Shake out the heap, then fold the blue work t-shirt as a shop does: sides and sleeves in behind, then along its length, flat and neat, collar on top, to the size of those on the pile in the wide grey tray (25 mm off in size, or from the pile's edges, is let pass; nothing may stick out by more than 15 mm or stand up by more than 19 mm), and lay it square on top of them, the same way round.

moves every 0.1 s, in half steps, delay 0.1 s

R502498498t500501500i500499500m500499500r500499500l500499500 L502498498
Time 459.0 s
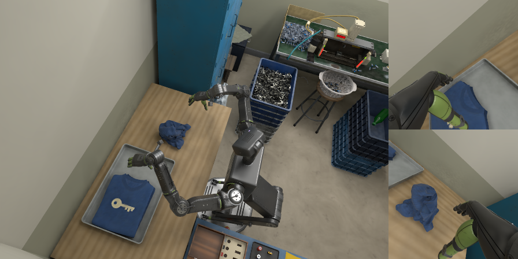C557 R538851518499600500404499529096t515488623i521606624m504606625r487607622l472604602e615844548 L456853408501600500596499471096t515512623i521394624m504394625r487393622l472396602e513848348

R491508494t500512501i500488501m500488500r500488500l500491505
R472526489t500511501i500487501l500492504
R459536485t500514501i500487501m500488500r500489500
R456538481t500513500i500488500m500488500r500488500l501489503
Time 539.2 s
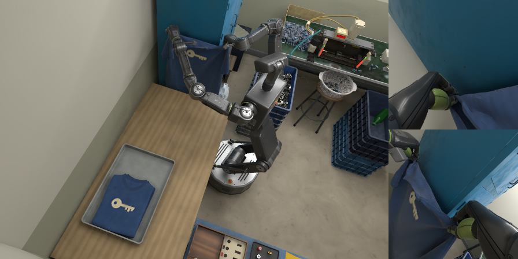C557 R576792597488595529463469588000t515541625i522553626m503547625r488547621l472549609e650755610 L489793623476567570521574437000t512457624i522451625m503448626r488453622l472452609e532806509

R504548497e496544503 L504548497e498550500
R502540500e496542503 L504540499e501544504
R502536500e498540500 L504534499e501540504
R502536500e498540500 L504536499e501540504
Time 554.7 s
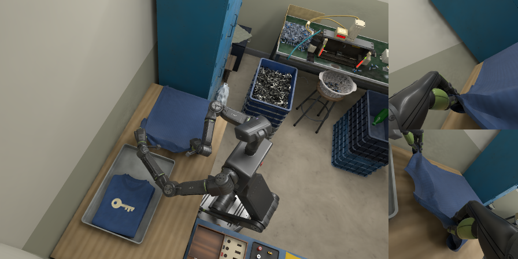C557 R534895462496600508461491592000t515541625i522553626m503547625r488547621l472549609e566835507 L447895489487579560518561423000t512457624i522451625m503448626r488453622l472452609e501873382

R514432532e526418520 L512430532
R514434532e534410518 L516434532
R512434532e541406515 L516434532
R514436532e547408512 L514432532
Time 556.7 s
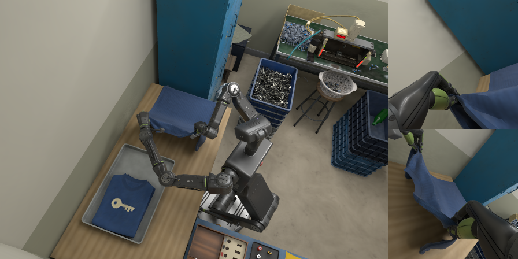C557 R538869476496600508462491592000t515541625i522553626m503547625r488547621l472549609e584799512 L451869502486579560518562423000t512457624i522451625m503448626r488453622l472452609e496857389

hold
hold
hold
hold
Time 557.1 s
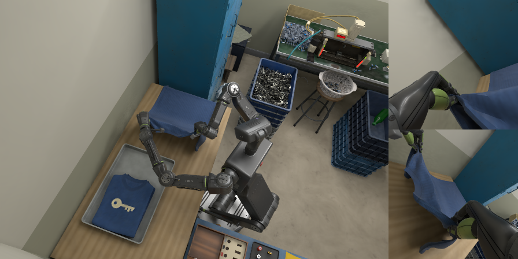C557 R538869476496600508462491592000t515541625i522553626m503547625r488547621l472549609e584799512 L451869502486579560518562423000t512457624i522451625m503448626r488453622l472452609e496857389

hold
hold
hold
hold
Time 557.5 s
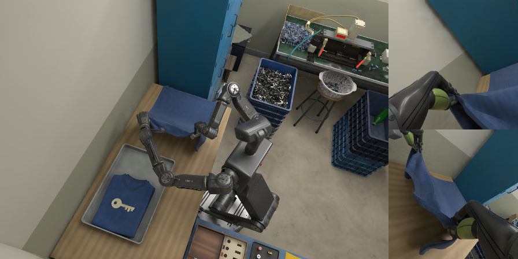C557 R538869476496600508462491592000t515541625i522553626m503547625r488547621l472549609e584799512 L451869502486579560518562423000t512457624i522451625m503448626r488453622l472452609e496857389

hold
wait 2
R481500507 L481502507
R458500514 L460506515
R447500520 L453512519
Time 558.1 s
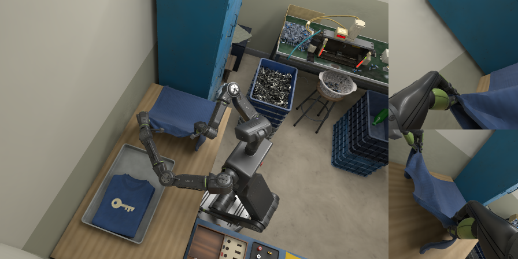C557 R535869476496600508462491592000t515541625i522553626m503547625r488547621l472549609e582801512 L448869503486579560518562423000t512457624i522451625m503448626r488453622l472452609e497857395

R455498518 L458514516
R483498507 L486526502
R511496496 L515538491
R525496490 L523546484
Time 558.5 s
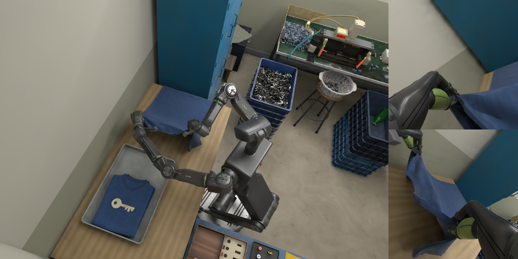C557 R527870479497600508462491592000t515541625i522553626m503547625r488547621l472549609e581802512 L442875506487579560518561423000t512457624i522451625m503448626r488453622l472452609e499860400

R527496491 L525546483
R525500493 L527546483
R524500496 L531542482e502526463
R523500494 L533538482e501522461
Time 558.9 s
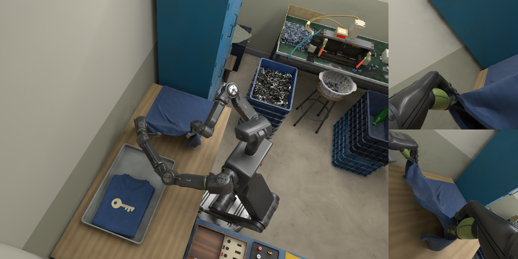C557 R532870477496600508461491592000t515541625i522553626m503547625r488547621l472549609e582801512 L447885502486579560518562423000t512457624i522451625m503448626r488453622l472452609e499867392

R525500493 L533536480e503522463
R525500491 L533536478e506524466
R525500491 L533536480e507522468
R525502491 L533540480e507522470
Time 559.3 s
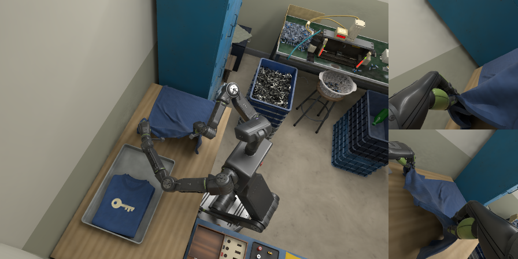C557 R537870476496600508462491592000t515541625i522553626m503547625r488547621l472549609e583800512 L454894497486579560518562423000t512457624i522451625m503448626r488453622l472452609e500872384

R525502493 L533538480e507520472
R525500493e505488495 L537536477e508518468
R527500493e506480491 L540538476e508516466
R527502491e508480488 L542540474e508514466
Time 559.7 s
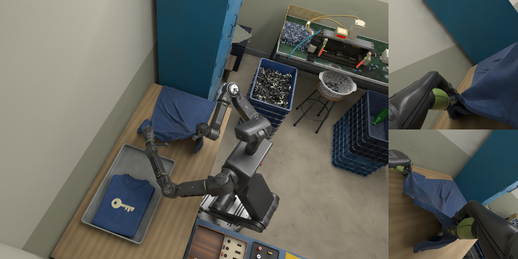C557 R542871474496600508462491592000t515541625i522553626m503547625r488547621l472549609e584798511 L461903493486579560518562423000t512457624i522451625m503448626r488453622l472452609e502876376

R527502491e506482491 L542540474e508514466
R527502493e505488493 L542540474e508512468
R525500493 L540536476e507508472
R518500497 L526522485e505504483
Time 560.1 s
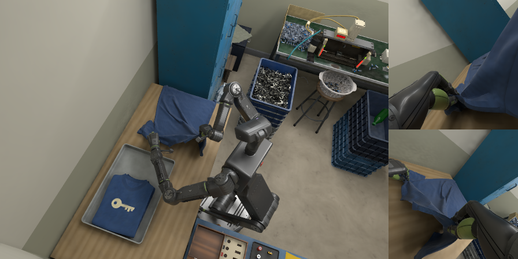C557 R547871472496600508462491592000t515541625i522553626m503547625r488547621l472549609e585795509 L469912487486579560518562423000t512457624i522451625m503448626r488453622l472452609e504878369

L511506494
L504496501
hold
hold
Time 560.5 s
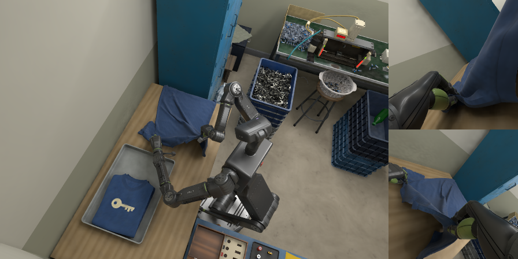C557 R549872472496600508462491592000t515541625i522553626m503547625r488547621l472549609e585795509 L471914486486579560518562423000t512457624i522451625m503448626r488453622l472452609e504878368

hold
hold
hold
hold
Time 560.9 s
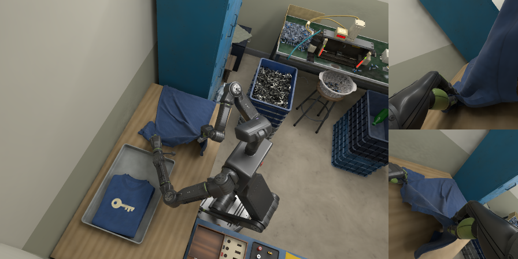C557 R549872472496600508462491592000t515541625i522553626m503547625r488547621l472549609e585795509 L471914486487579560518562423000t512457624i522451625m503448626r488453622l472452609e504878368

hold
hold
hold
hold
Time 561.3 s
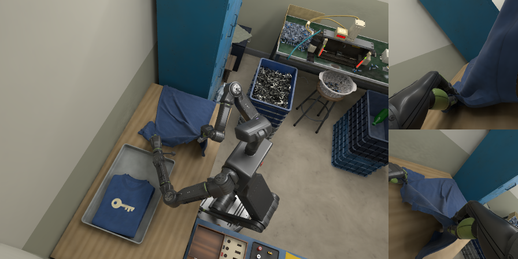C557 R549872472496600508462491592000t515541625i522553626m503547625r488547621l472549609e585795509 L471914486486579560518562423000t512457624i522451625m503448626r488453622l472452609e504878368

hold
hold
hold
hold
hold
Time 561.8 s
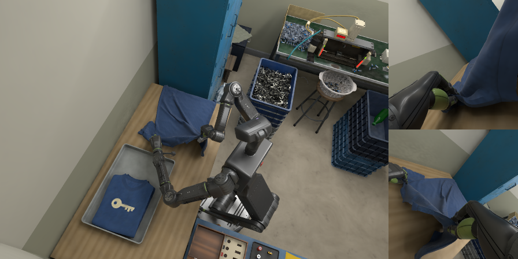C557 R549872472496600508462491592000t515541625i522553626m503547625r488547621l472549609e585795509 L471914486487579560518562423000t512457624i522451625m503448626r488453622l472452609e504878368

hold
hold
hold
hold
hold
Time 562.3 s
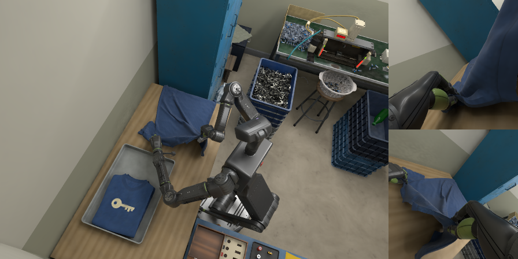C557 R549872472496600508462491592000t515541625i522553626m503547625r488547621l472549609e585795509 L471914486487579560518562423000t512457624i522451625m503448626r488453622l472452609e504878368

hold
hold
hold
R492520501 L490500502
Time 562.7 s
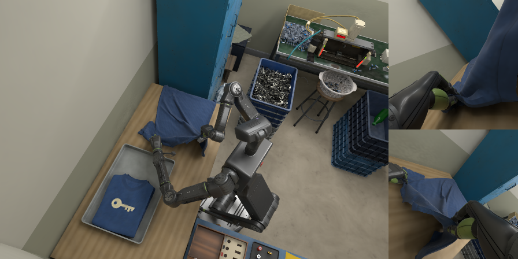C557 R549872472496600508462491592000t515541625i522553626m503547625r488547621l472549609e585795509 L471914486487579560518562423000t512457624i522451625m503448626r488453622l472452609e504878368

R480542502 L478504502
R472550503 L474508503
R472548503 L472504503
R472546503 L472502503
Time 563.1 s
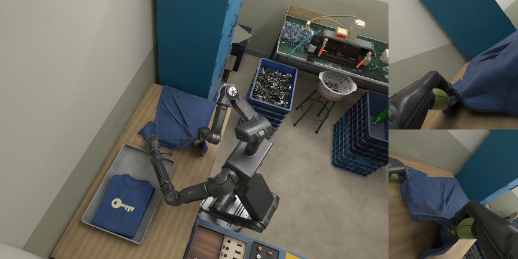C557 R543882473497600508462491592000t515541625i522553626m503547625r488547621l472549609e579801508 L465916486487579560518562423000t512457624i522451625m503448626r488453622l472452609e507884371

R470540503 L476500502
R470538501 L476498502
R468538502 L476498502
R465538500e477542496 L476498502
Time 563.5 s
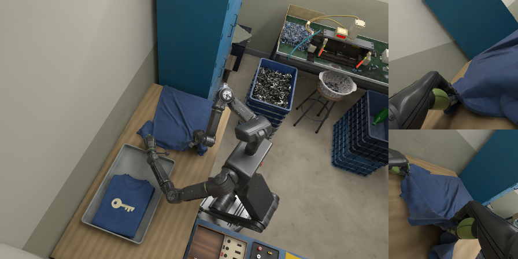C557 R535891473497600508462491592000t515541625i522553626m503547625r488547621l472549609e574808506 L460916486487579560518562423000t512457624i522451625m503448626r488453622l472452609e508886376

R467538500e479554508 L476498504
R468538502e479564510 L476498504
R468538502e481564507 L478496504
R465538500e483572505 L478498500
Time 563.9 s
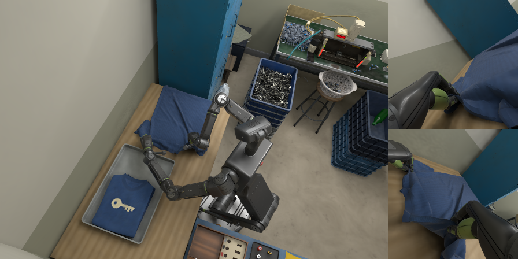C557 R527900473497600508462491592000t515541625i522553626m503547625r488547621l472549609e569821507 L454916487487579560517562423000t512457624i522451625m503448626r488453622l472452609e508886380

R463538498e484580503 L477498498
R463540498e488580502 L477498498
R463540498e492576499 L478496500
R463542498e493578493 L478498500e499494516
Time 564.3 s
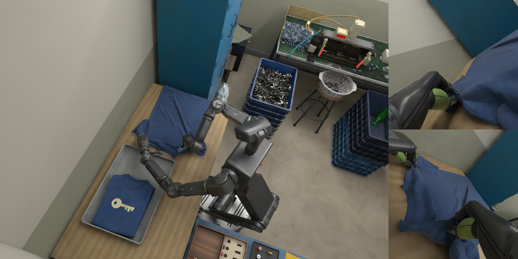C557 R519909472497600508462491592000t515541625i522553626m503547625r488547621l472549609e566838507 L448916487487579560518562423000t512457624i522451625m503448626r488453622l472452609e508885385

R465538498e496570489 L481498497e496492521
R479522498e499540494 L489498498
Re499516496
hold
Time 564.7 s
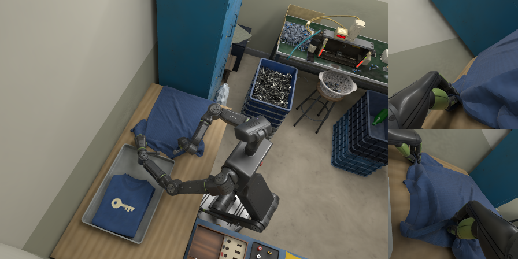C557 R513914472496600508462491592000t515541625i522553626m503547625r488547621l472549609e566847506 L445917486487579560518562423000t512457624i522451625m503448626r488453622l472452609e507884387

hold
R515500493e502514502
R526504485e504532501 L502498498
R531504480e506540501
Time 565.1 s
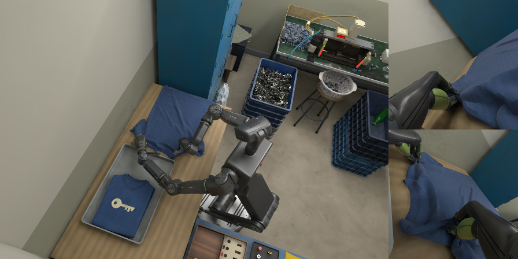C557 R516915470496600508461491592000t515541625i522553626m503547625r488547621l472549609e566851506 L445917486486579560518562423000t512457624i522451625m503448626r488453622l472452609e507884387

R529504481e506540497 L499496496
R529504481e508542497
R531506480e507542495 L502498498
R533502478e503528491 L502498498
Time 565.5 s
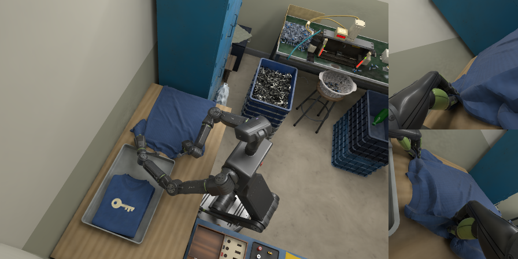C557 R522916466496600508461491592000t515541625i522553626m503547625r488547621l472549609e568859506 L445917486486579560518562423000t512457624i522451625m503448626r488453622l472452609e507884387

R532500474e496508487 L501498494
R532498472e489490484 L503496493
R532500472e484478480 L503496493
R532500472e484478478 L503498495
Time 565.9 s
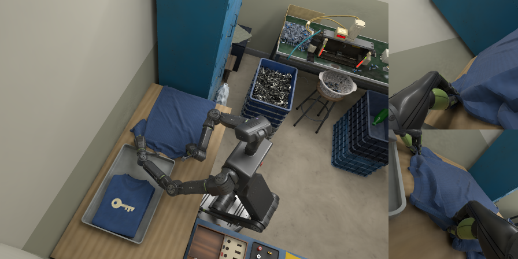C557 R529916460496600508462491592000t515541625i522553626m503547625r488547621l472549609e566858503 L445917484486579560518562423000t512457624i522451625m503448626r488453622l472452609e507884386

R528498475e486482478 L503496495
R518498485
R509498494500500498500
hold
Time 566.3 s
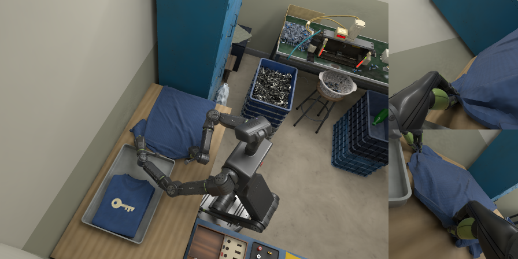C557 R532916456496600508462491592000t515541625i522553626m503547625r488547621l472549609e565856501 L445917484486579560518562423000t512457624i522451625m503448626r488453622l472452609e507884385

hold
hold
hold
R498498500 L498496500494498499500
R494500499 L494498499489496498500
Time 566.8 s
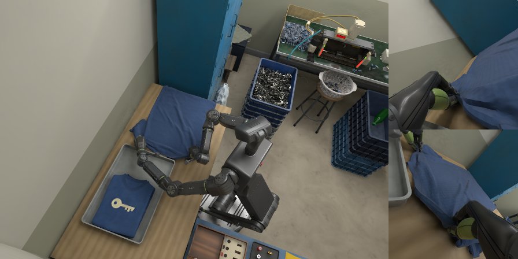C557 R532916457497600508462491592000t515541625i522553626m503547625r488547621l472549609e565856500 L444917484487580559518560422000t512457624i522451625m503448626r488453622l472452609e506884385

R490500500e502510498 L489496498487494496500
R490500500 L489498496485494497500
R492500499 L489496496485494497500
R492500499 L491498497485494497500
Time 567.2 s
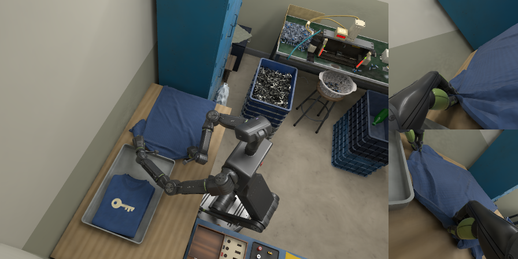C557 R529917456497600508462491592000t515541625i522553626m503547625r488547621l472549609e565857500 L442917483487586550523551417000t512457624i522451625m503448626r488453622l472452609e504878386

R492500499 L491496497487496498500
R492500499e502512498 L493496497487496498500
L498496498m502512494
hold
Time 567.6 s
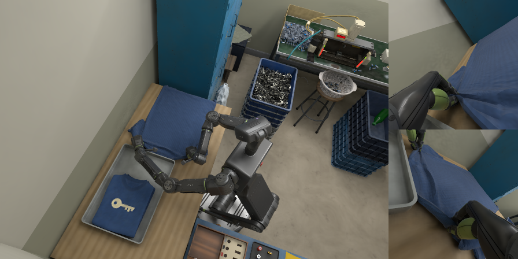C557 R527917456497600508462491592000t515541625i522553626m503547625r488547621l472549609e565859499 L440917482487590542526544414000t512457624i522451625m503447626r488453622l472452609e502875387

L502498500
hold
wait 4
R500498502
hold
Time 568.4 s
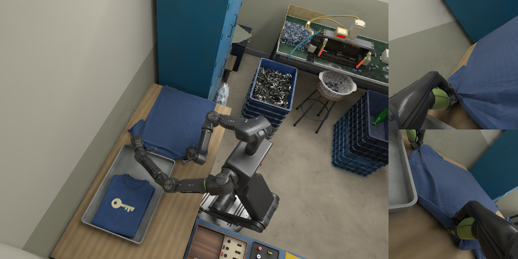C557 R527917456497600508462491592000t515541625i522553626m503547625r488547621l472549609e565859499 L440917482487590542526544414000t512457624i522451625m504447626r488453622l472452609e502875387

hold
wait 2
Rt504533483i497478490m502492495r500501501l500502500 Lt506469485i497517492m501511495r500498500l500498501
Rt502517492i499491496m501502498r499508501l499506501 Lt505486493i499502499m500501497r499493500l498493501
Rt500495498i499508500m500514501r500513501l499517501 Lt503507499i499489500m500490499r499483500l499483501
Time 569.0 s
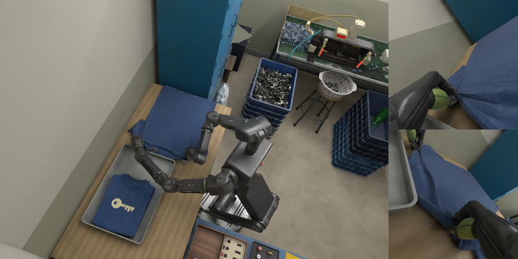C557 R527917456497600508462491592000t516541625i522553626m504548626r488548622l472550609e565859499 L440917482487590542526544414000t512457624i522451625m504447626r488452622l472450609e502875387

Rt499484500i499509499m499516500r500515500l500518500 Lt503517500i499483500m500487499r500481500l500482500
Rt499482500i498513499m500514500l501513499 Lt504519501i499483500m501487500r501487500l501488500
Rt500487500i499511499m500510499r500508499l501506499 Lt501514501i499489500m501493501r501493500l501494499
Rt500496500i500506500m500504500r500505500l501503500 Lt500504500i500497499m500498500r500498500l501497499
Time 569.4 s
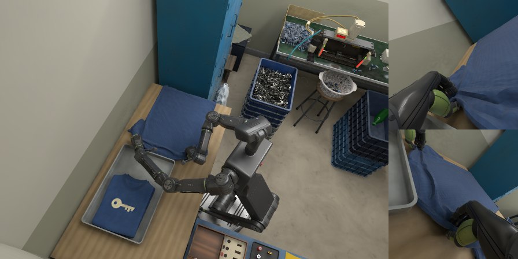C557 R527917456497600508462491592025t515526624i521566625m504566625r488564622l472568609e565859499 L439917482487590542526544414026t516473624i521432626m504432625r488433622l472432610e502875387

Li500501500
Rt500501500r500502500l500501500
Rt500501500i500499500
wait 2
R504486497 L505484495
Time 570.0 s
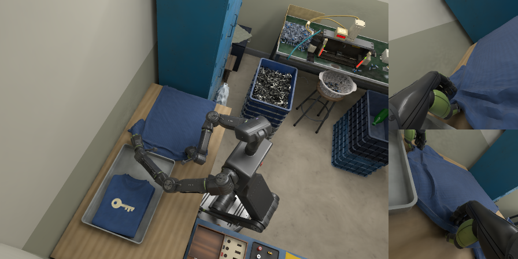C557 R527917456497600508462491592026t515526624i521567626m504567625r488568621l472570609e565859499 L440917482487590542526544414026t515474624i521433626m504433625r487432622l472430609e502875387

R505472493e493478497 L506472489t499500501
R506466491e488462492 L506464487
R506464491t500498500i500502500m500502500r500502500l500502500e491462496 L508464486t500502500i500498499m500498500r500498500l500498500
R505458493e493458497 L510456488i500498500
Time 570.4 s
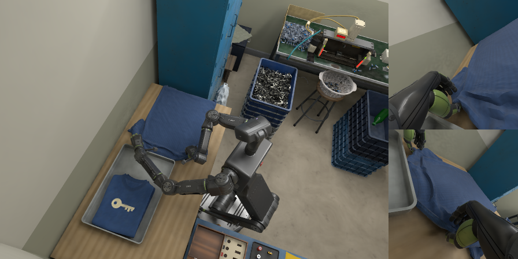C557 R528911454497600508462491592027t515526624i521567626m504568625r488568621l472570609e563852498 L440911479487590542527544414027t515474625i521433625m504432625r487432622l472430609e500872382

R503450495e493452497 L510448490
R501448496e493446493 L510446490
R503450495e495454495 L512452488
R503468495e497472496 L509464492
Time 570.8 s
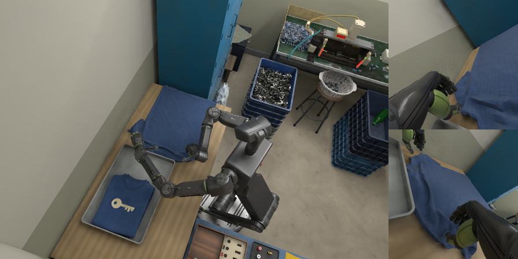C557 R528901453497600508462491592030t515524624i521569626m504569625r488570621l472572609e562842497 L442901477487590542527544414030t515476624i521431626m504431625r487430622l472428609e498867376

hold
R502498502
hold
hold
